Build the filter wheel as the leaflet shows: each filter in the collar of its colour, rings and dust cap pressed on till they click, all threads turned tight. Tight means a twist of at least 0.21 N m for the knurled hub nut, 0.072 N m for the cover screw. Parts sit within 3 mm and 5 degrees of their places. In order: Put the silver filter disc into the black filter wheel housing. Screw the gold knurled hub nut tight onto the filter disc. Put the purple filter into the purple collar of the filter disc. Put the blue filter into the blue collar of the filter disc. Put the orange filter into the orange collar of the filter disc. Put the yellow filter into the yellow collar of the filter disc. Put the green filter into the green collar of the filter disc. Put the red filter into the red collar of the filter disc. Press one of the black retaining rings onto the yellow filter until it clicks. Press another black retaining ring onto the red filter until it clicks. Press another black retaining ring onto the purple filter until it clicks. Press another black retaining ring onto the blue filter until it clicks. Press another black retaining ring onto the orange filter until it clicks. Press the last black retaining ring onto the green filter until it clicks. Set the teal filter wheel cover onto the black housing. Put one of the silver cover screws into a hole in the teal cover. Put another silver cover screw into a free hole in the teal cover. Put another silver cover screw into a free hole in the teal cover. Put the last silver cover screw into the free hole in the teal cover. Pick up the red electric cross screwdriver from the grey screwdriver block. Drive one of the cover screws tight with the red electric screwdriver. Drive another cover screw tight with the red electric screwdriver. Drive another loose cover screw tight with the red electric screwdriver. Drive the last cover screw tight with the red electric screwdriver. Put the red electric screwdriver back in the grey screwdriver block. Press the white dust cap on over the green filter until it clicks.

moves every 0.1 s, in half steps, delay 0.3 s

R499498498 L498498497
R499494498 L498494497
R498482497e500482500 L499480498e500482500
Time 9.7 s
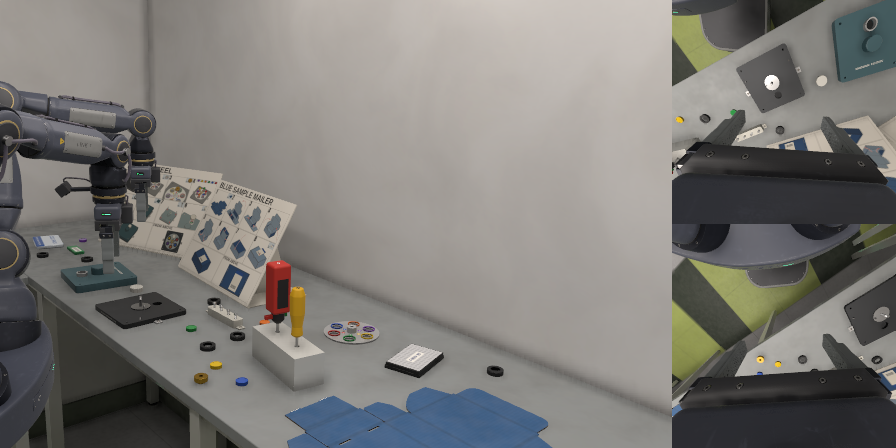C514 R388610586500600500479500598110e363534514 L381605673500600500480500598110e310536641

R496466498e500464500 L499464498e500464500
R496452498e499454498 L498450497e500454500
R499444498e499456498 L498444497e497456499
R499446498e499456498 L497448499e499456498
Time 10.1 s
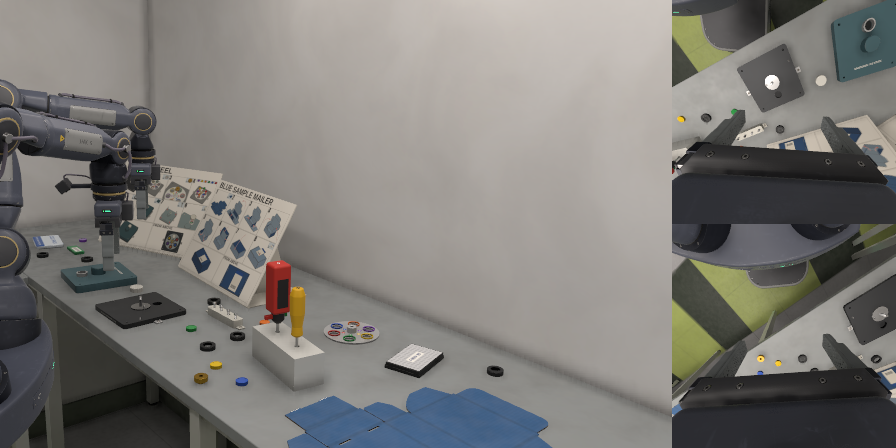C514 R388607586500600500479500598110e363533514 L381602674500600500480500598110e310535641

R498456497e500458500 L499456498e500458500
R498460497e500458500 L498458497e500458500
R499458498e500458500 L498456497e500458500
R499460498e500456500 L497460499e500456500
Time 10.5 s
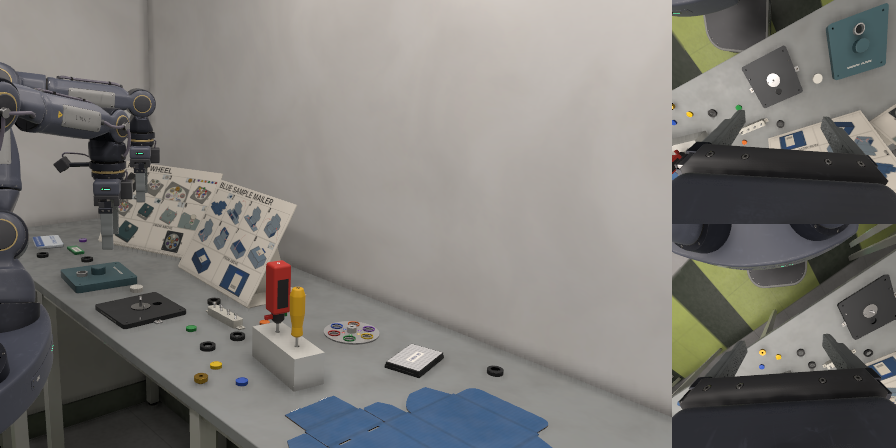C514 R388597586500600500479500598110e363524514 L381592674500600500480500598110e310526641

R498470497e501458502 L499470498e501458502
L498486497
hold
hold
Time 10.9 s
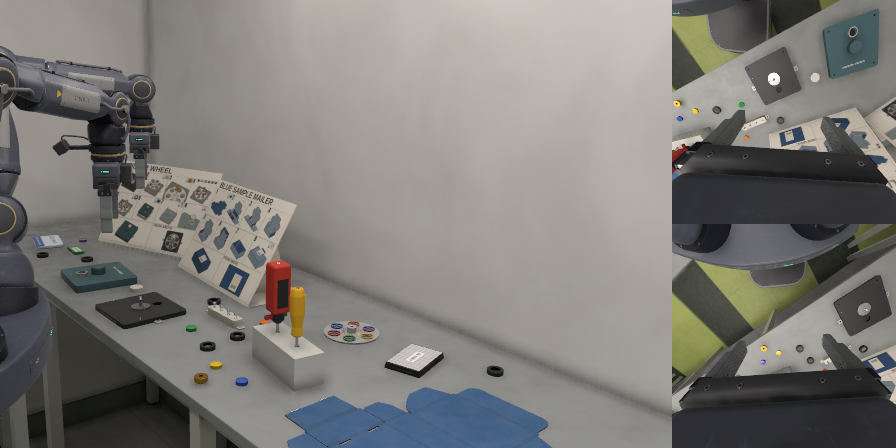C514 R388588586500600500479500598110e363515514 L381584674500600500480500598110e310517641

R497496499
hold
B501500501
B504502509
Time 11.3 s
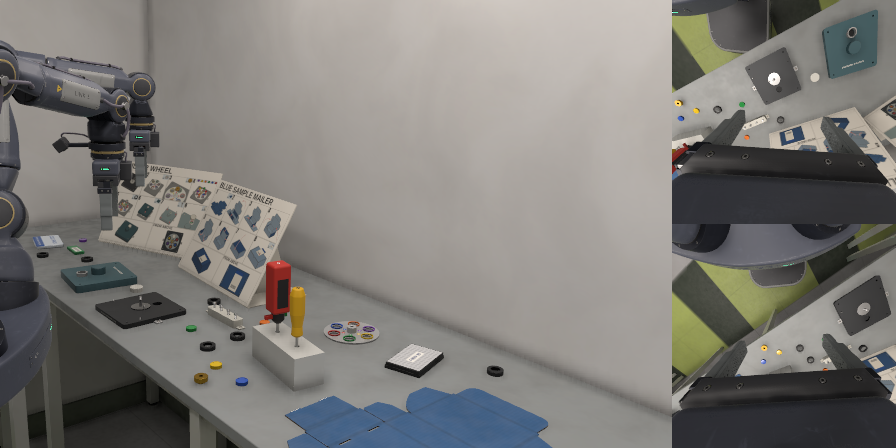C514 R388588586500600500480500598110e363512514 L381583673500600500480500598110e310514641

B509505522
B515510538
B520513551
B525516562
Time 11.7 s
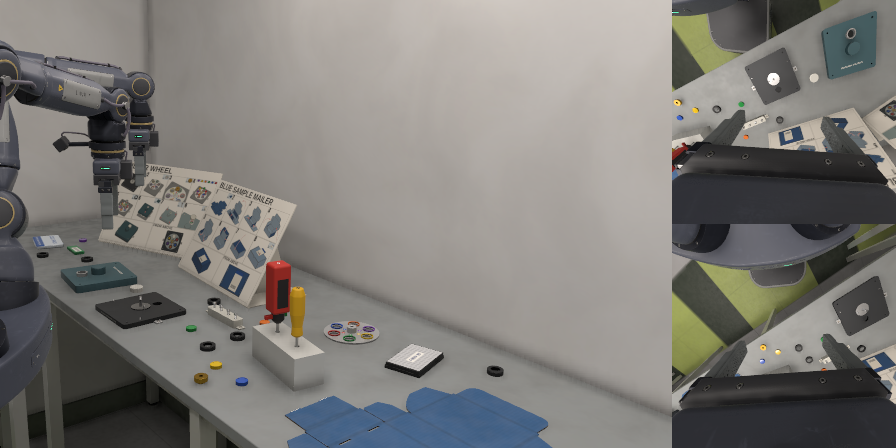C514 R388588588500600500478500598110e364512515 L379583675500600500478500598110e310514641

B528518569
B530519575
B530520577
B528519572
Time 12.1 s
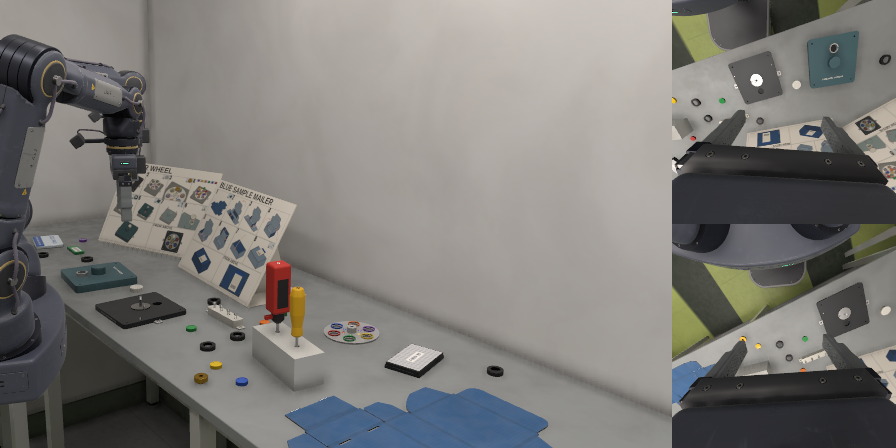C514 R390588607500600500463500593110e376512528 L369583691500600500463500593110e305514646

B527517566
B524515559
B519512548
B513508532
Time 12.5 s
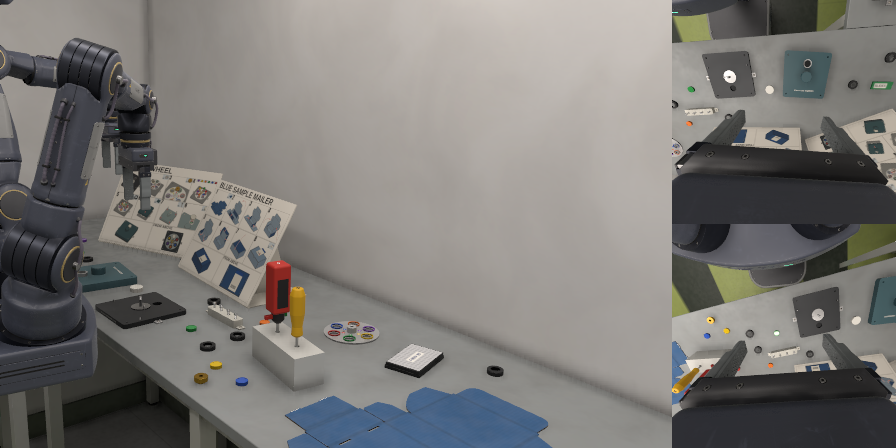C514 R389588633500600500444500583110e391512553 L349583711500600500444500583110e297514653

B507504518
hold
hold
hold
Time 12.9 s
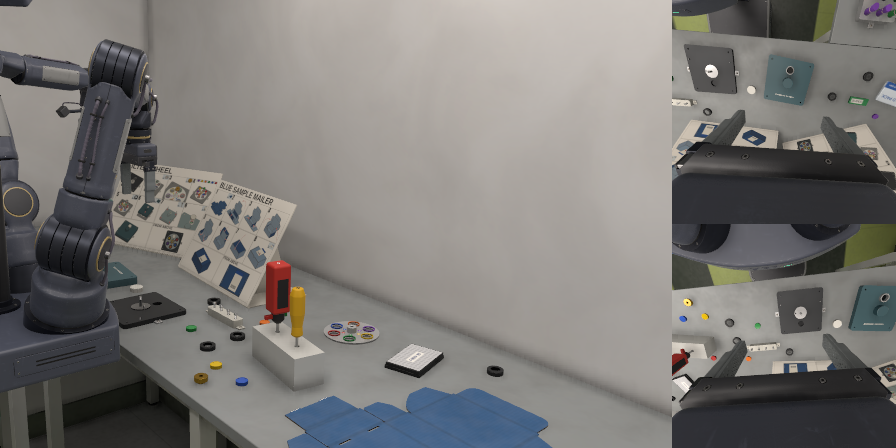C514 R385588648500600500434500575110e399512571 L336583720500600500434500575110e291514656

hold
hold
hold
hold
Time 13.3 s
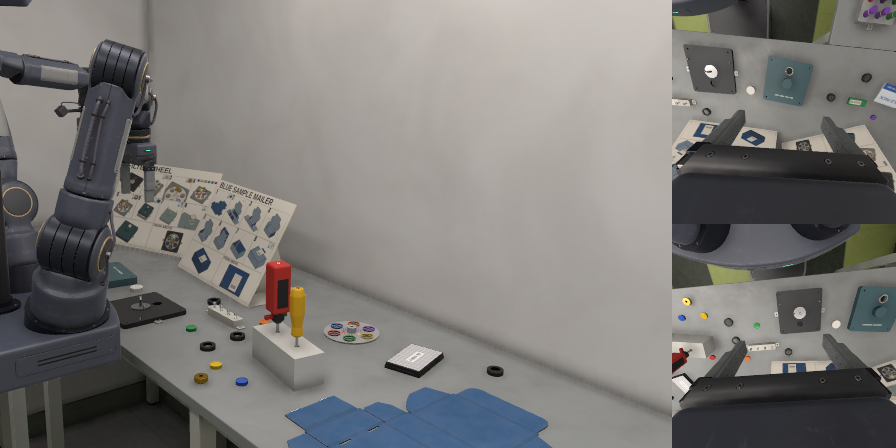C514 R385588647500600500434500575110e399512572 L336583720500600500434500575110e291514657

R524510495500502500460
R554524493500502500460
R582536490500504500460
R594540489500504500500
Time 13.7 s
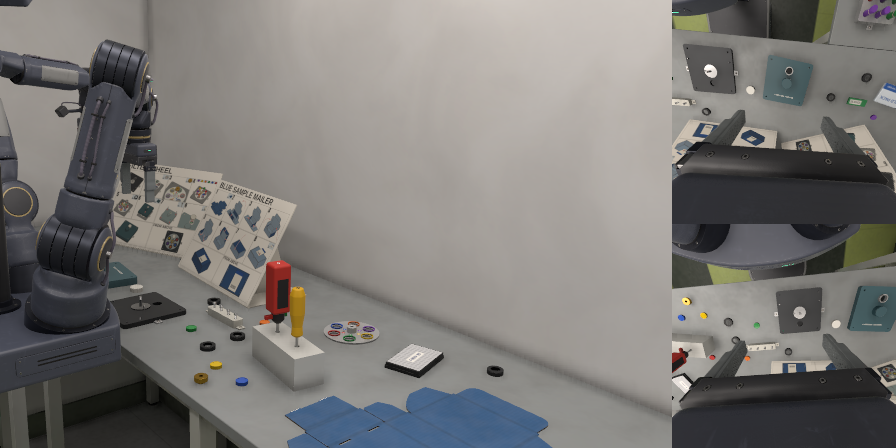C514 R385588648500600500434500575110e399512572 L336583720500600500434500575110e291514657

R602544489500504500460
R604546491502504500460
R604546491502506498469
R604546489500506498500
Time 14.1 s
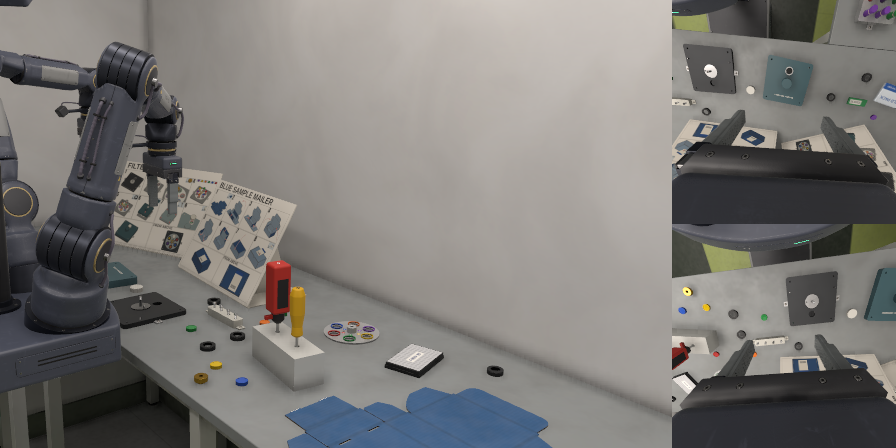C514 R402596646500600499436500577080e403513572 L336583720500600500434500575110e291514657

R606546489
R606548489500504500500
R602546491502506500500
R602546491
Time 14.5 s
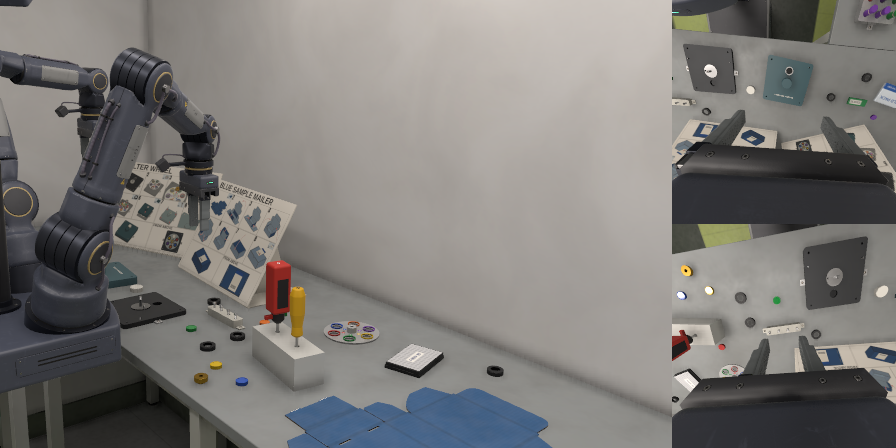C514 R424606645500600500439500579042e409516574 L336583720500600500434500575110e291514657

R602544491500504498500
R604546491500506498500
R604546491
R602544491500504500500
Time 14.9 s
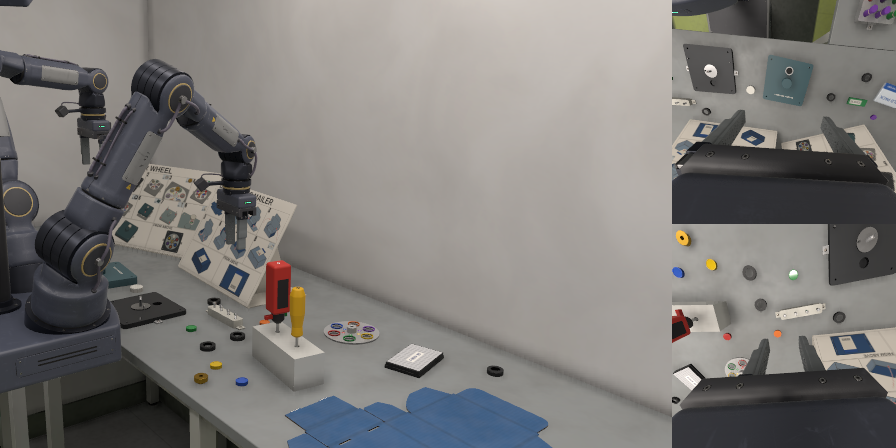C514 R446616643499600500441500581042e417520579 L336583720500600500434500575110e291514657

R602544491500506500500
R602546489502506498500
R604546489502504498500
R602546491500504498500
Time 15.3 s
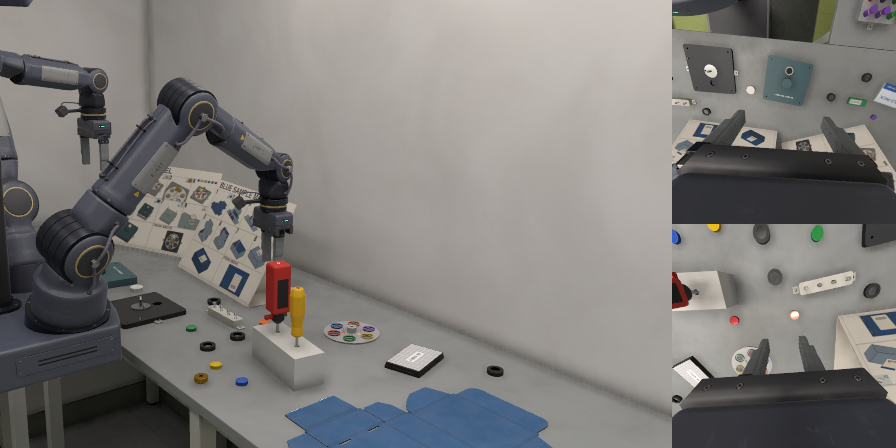C514 R468625642499600499444500583042e427528585 L336583720500600500434500575110e291514657

R602546493500504500500
R602548493502504500500
R600548491502506498500
R594548491
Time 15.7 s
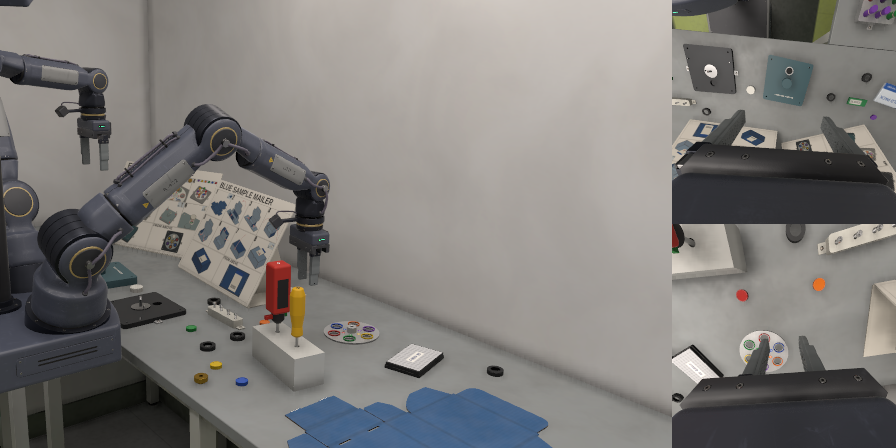C514 R490635640500600499447500585042e438541589 L336583720500600500434500575110e291514657

R574544492500504498500
R548538496
R522520499
hold
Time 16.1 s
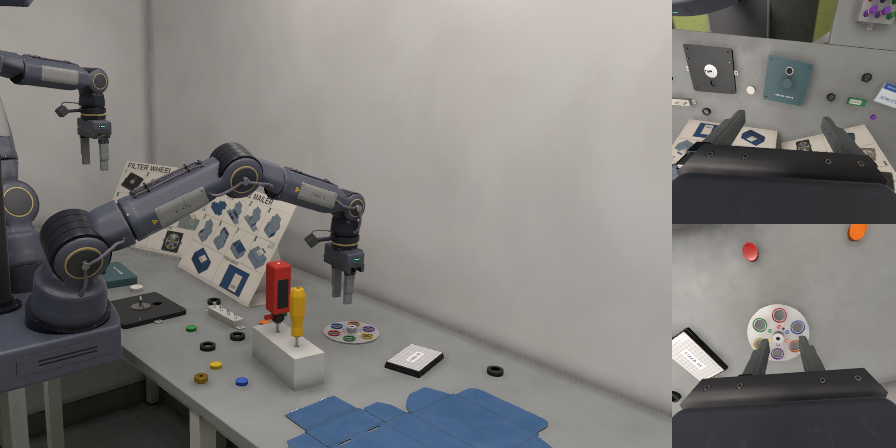C514 R510646639500600500450500586042e449560594 L336583720500600500434500575110e291514657

hold
hold
hold
hold
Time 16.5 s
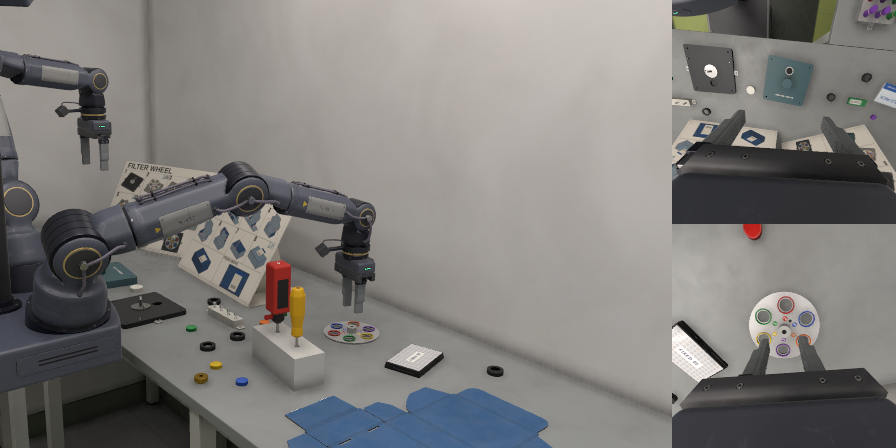C514 R515650638500600500451500587042e452570596 L336583720500600500434500575110e291514656

hold
R498496498
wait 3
R498520498
R498540500
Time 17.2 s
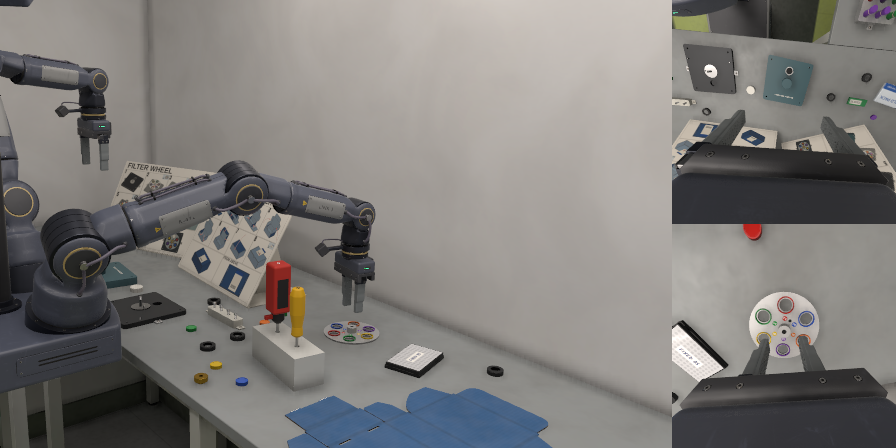C514 R514649638500600500451500587042e452569596 L336583720500600500434500575110e291514657

R500552498
R502550498
R500544498
R498532498
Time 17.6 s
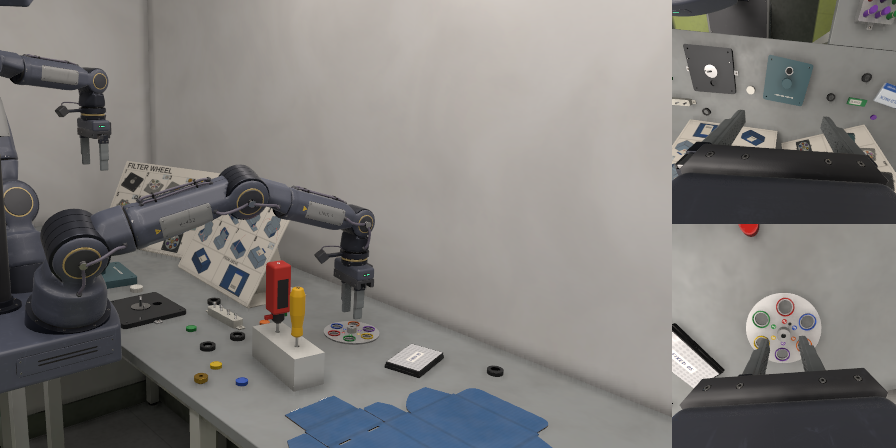C514 R514655639500600500450500587042e452572596 L336583720500600500434500575110e291514657

R498514498
R498504498
hold
R498498500500500500471
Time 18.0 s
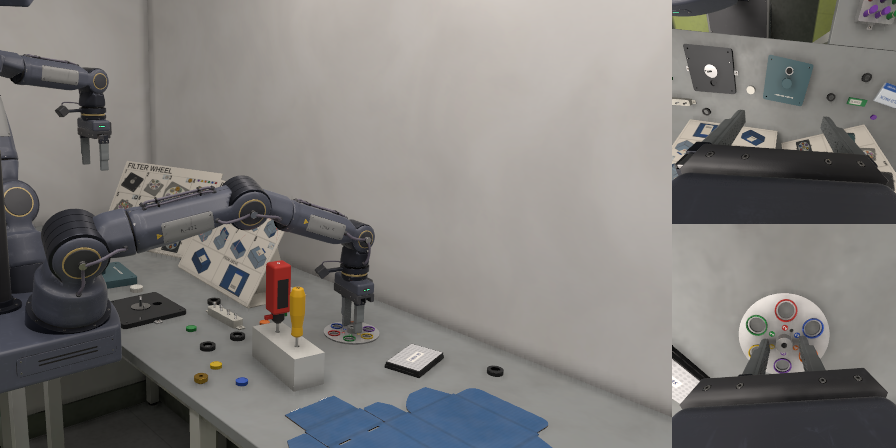C514 R515663639500600500451500587042e453577597 L336583720500600500434500575110e291514657

hold
hold
hold
hold
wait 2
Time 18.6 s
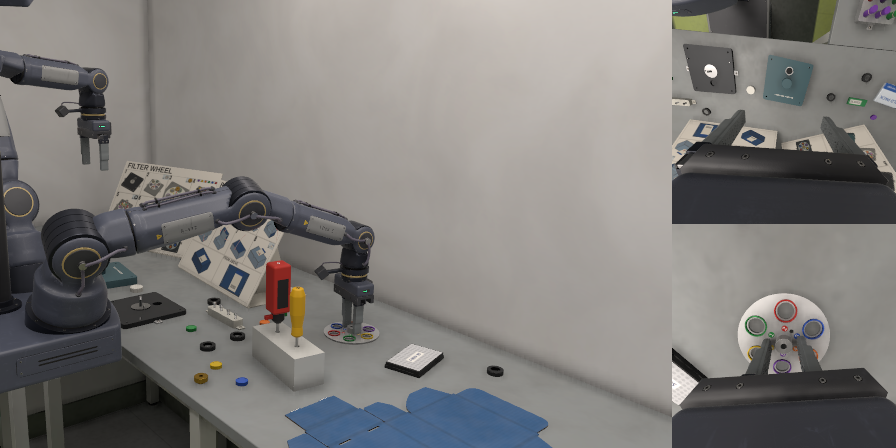C514 R515663639500600500451500587029e453578597 L336583720500600500434500575110e291514657

hold
R498482498
R496464498500498500500
R484452501500486500500
R468454504500472500500
R452464506500464500500
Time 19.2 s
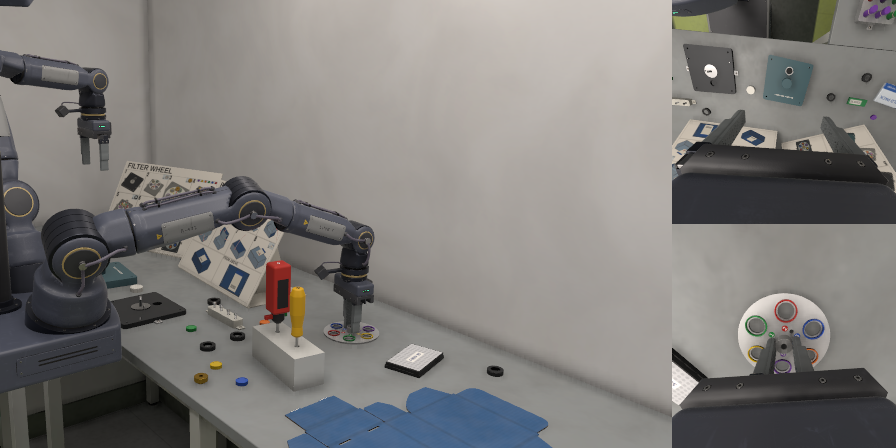C514 R515663639500600500451500587023e453577597 L336583720500600500434500575110e291514657

R438472509500462500500
R431480512500462500500
R427482512500462502500
R425486512500462502500
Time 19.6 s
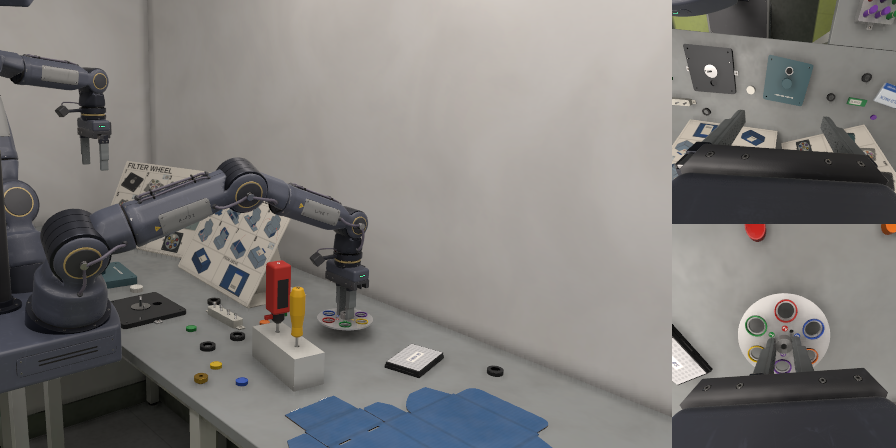C514 R509654640500600500437500577023e451566595 L336583720500600500434500575110e291514656

R425488512500462500500
R421488514500460500500
R421486514500462500500
R421488512500462500500
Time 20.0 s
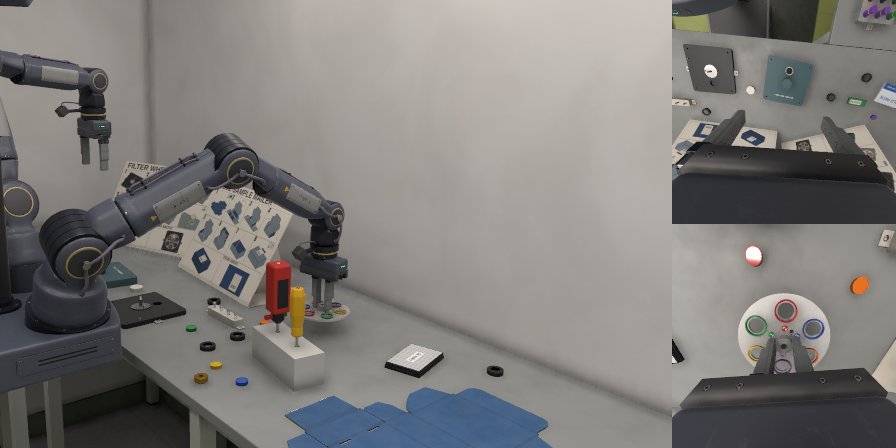C514 R494651642500600500418500557023e446554593 L336583720500600500434500575110e291514657

R423488512500462502500
R425488512500462502500
R423488514500460500500
R423488512500462500500
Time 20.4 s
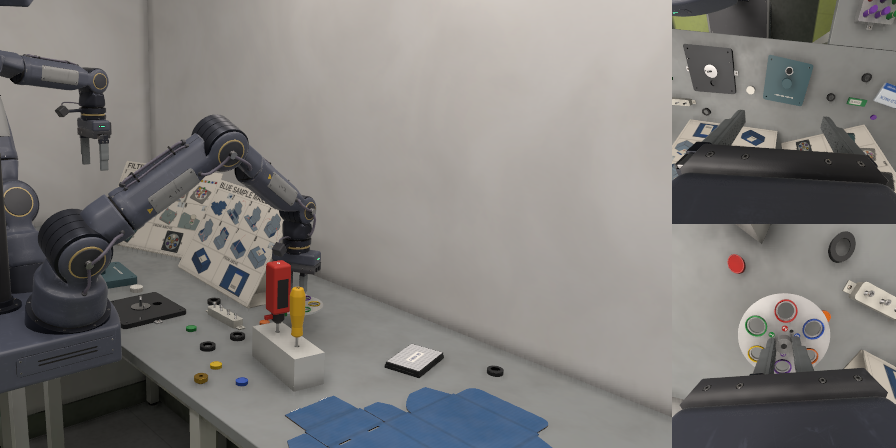C514 R478649645501600500405501532023e441545592 L336583720500600500434500575110e291514657

R423488512500462500500
R421488514500462502500e486484499
R425488512500462502500
R423488512500462500500
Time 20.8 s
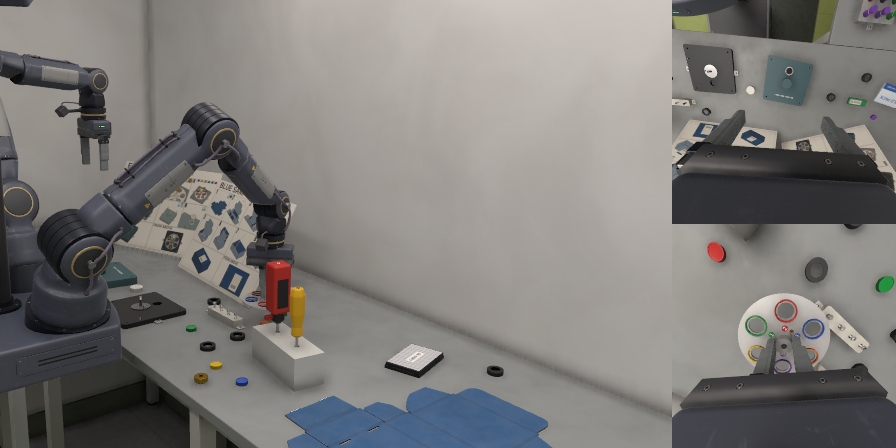C514 R462647648500600500400500504023e436540592 L336583720500600500434500575110e291514657

R421488512500460500500
R423488512500462500500
R423490512500462502500
R423490512500462500500
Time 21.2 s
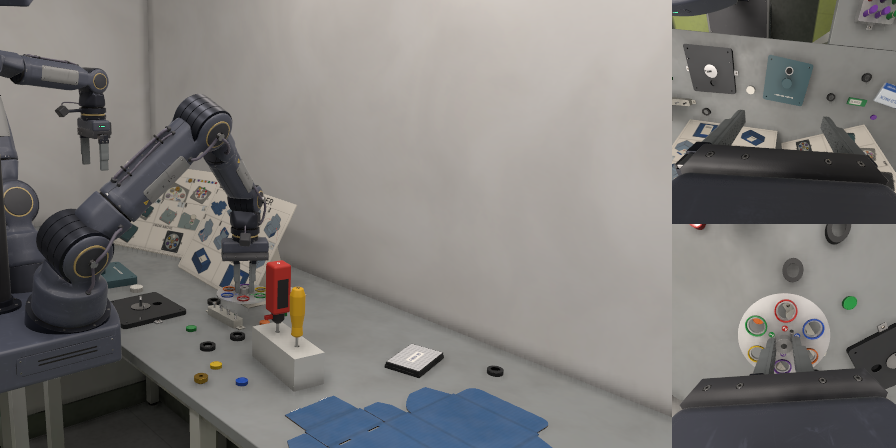C514 R446645651500600500403500476023e433536592 L336583720500600500434500575110e291514657

R423492514500462500500
R423494512500462500500
R423498512500462502500
R423498512500462502500
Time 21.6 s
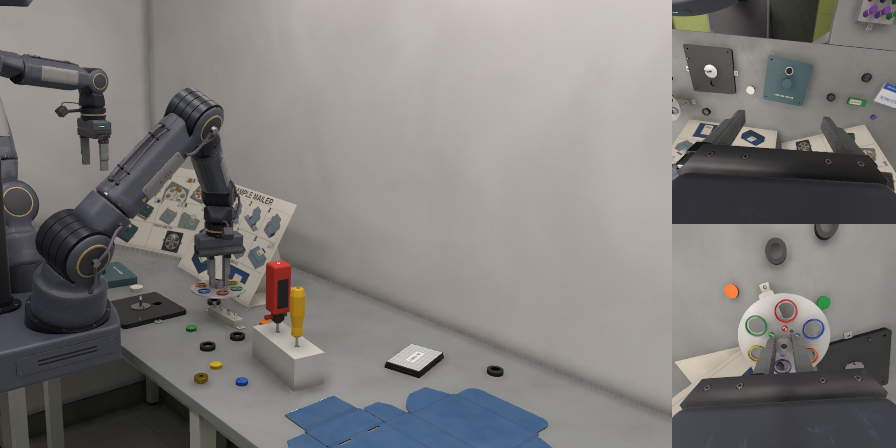C514 R430643654500600500413500450023e428534594 L336583720500600500434500575110e291514657

R423500512500462500500
R425504512502462500500
R425508512502462500500
R425510512500462500500
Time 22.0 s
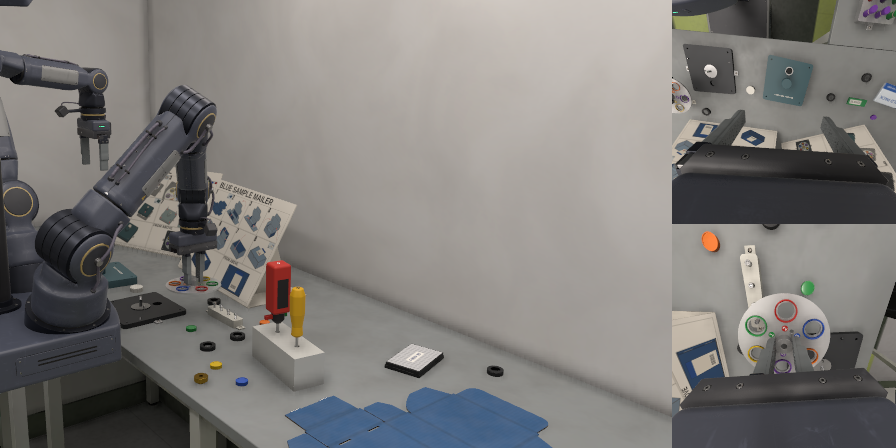C514 R413643657500600499430499428023e424533599 L336583720500600500434500575110e291514657

R423512512500462500500
R423516512500460502500
R427518512500462502500
R444518509502472500500
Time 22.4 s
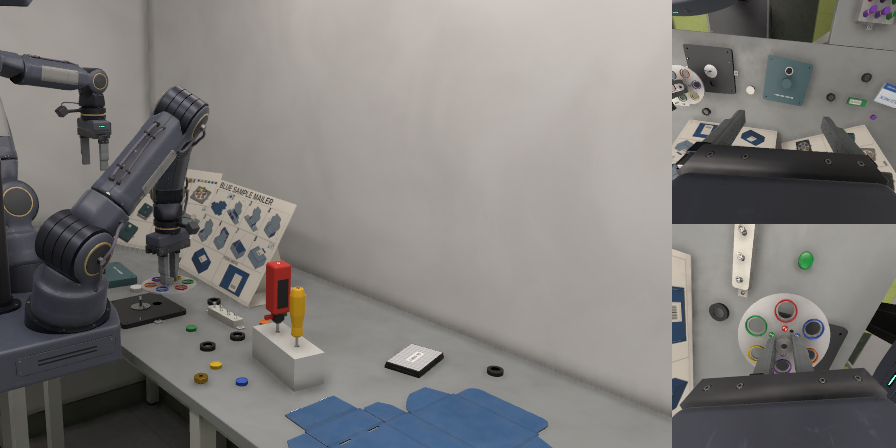C514 R398644660500600500453500412023e420534605 L336583720500600500434500575110e291514657

R460516504502480500500
R480510499500490500500
hold
R500498498
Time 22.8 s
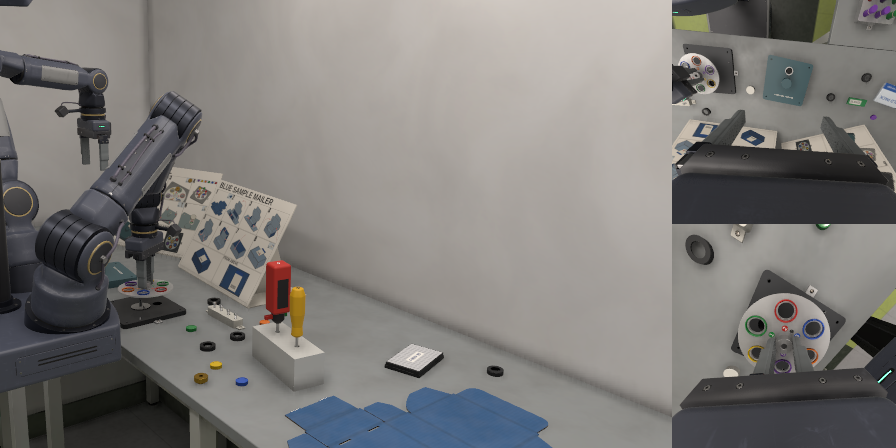C514 R383648663500600500477500403023e414537614 L336583720500600500434500575110e291514657

hold
hold
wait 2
R502498496
hold
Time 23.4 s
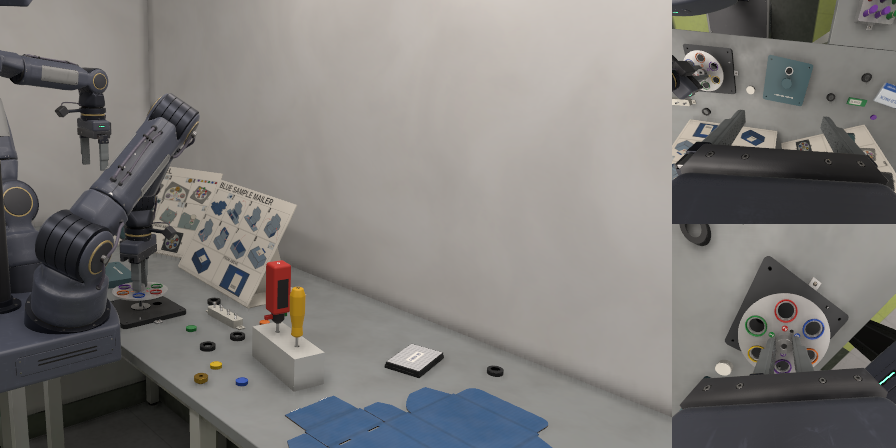C514 R380650663500600500482500402023e413539616 L336583720500600500434500575110e291514657

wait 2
R498510498
R498520496
hold
R500504496
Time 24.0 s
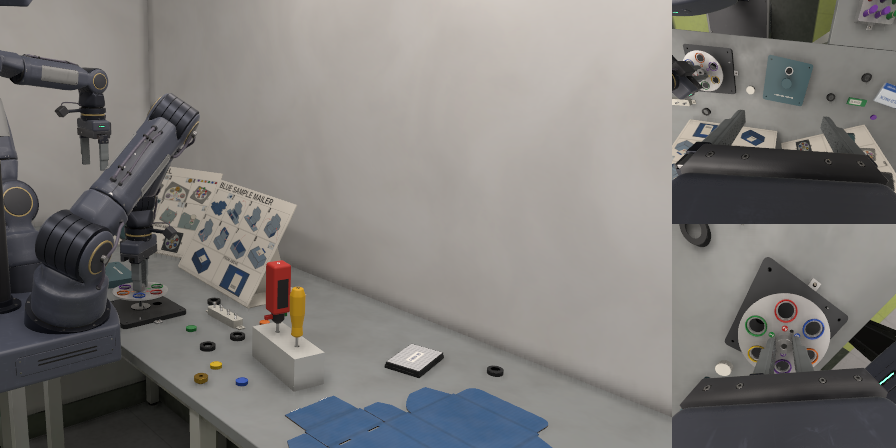C514 R381650663500600500482500402023e413538615 L336583720500600500434500575110e291514657

hold
hold
R500498500
hold
hold
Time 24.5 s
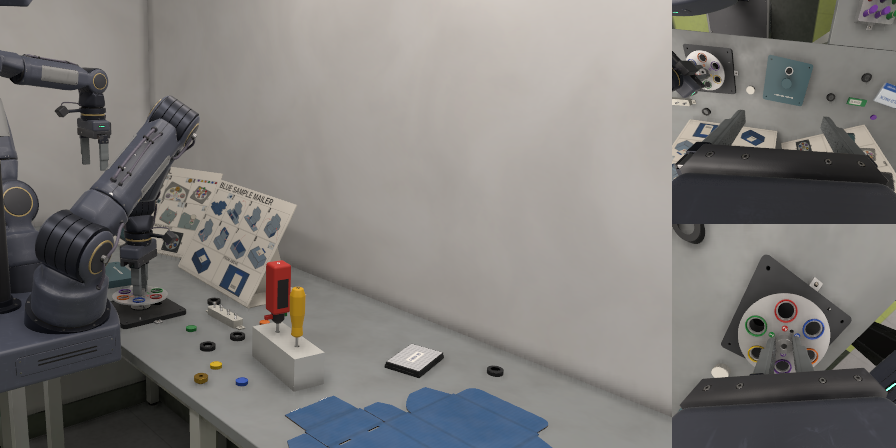C514 R380653663500600500482500402023e413540617 L336583720500600500434500575110e291514657

R498496498
hold
R500498498
hold
hold
